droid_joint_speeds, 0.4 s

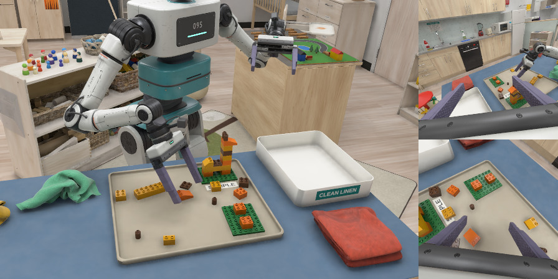R joints -12 36 10 125 -141 81 2, 428 -346 77, 50 10 -86, 20 -98 0, 113. L joints 15 47 -2 140 -100 61 -8, 417 96 349, 49 -80 -34, -85 -52 -1, 128. Torso joints 382. Base. Camera 1082 -1072 783, -55 69 -48, 77 64 4

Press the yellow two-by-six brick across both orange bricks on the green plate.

[-0.22, -0.04, 0.13, 0.34, -0.18, 0.55, 0.65, 0.12, 0.00, 0.00, 0.00, 0.00, 0.00, 0.00, 0.00, 0.00, 0.001, 0.000, 0.000, 0.000]
